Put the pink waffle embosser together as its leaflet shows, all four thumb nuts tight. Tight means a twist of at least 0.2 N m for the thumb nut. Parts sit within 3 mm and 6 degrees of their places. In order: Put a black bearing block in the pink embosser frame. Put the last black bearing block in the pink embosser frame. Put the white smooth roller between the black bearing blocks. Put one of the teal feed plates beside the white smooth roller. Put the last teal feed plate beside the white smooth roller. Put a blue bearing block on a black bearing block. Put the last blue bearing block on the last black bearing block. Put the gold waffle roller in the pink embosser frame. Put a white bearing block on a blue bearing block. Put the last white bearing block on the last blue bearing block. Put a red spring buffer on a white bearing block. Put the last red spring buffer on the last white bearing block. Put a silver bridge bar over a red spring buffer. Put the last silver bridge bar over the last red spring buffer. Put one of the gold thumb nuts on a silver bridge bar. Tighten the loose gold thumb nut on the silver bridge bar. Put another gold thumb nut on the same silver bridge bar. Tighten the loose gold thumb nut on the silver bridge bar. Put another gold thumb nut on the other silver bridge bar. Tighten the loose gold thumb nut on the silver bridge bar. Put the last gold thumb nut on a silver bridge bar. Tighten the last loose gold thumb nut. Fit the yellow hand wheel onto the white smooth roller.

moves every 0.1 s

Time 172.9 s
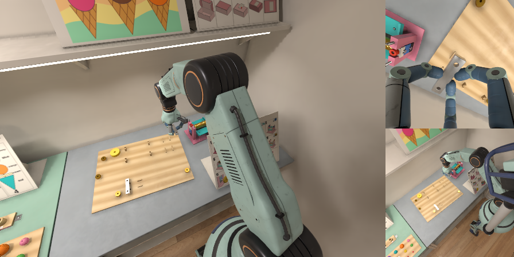C546 R474642385504600500410504456017t500479632i514509630m490508632e509538319

R537492545500498499500t500508495i501496499
R536499544500497499500
R534506541501497499500
R527514532501498499500
R517523520501499499500
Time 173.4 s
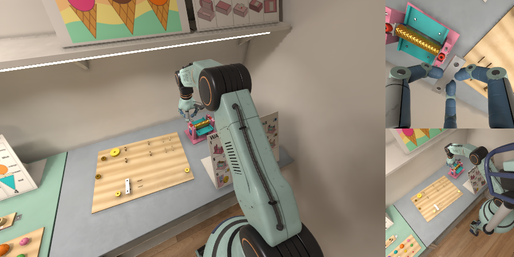C546 R493643407505600500412504452018t500480632i514509630m490508632e516548331

R507526508
R502522503
R500513500
hold
R500501499
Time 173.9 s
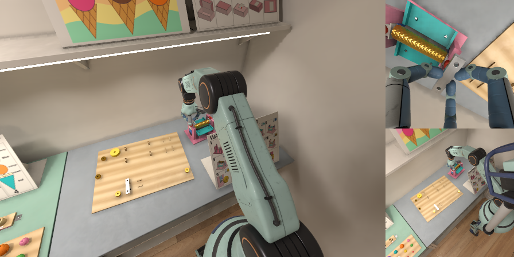C546 R495652409505600501413505452018t500480632i514509630m490508632e516553334

R500500500
hold
R500502500501499501500
R500506500501499502500i501495499
R501507500501499502500
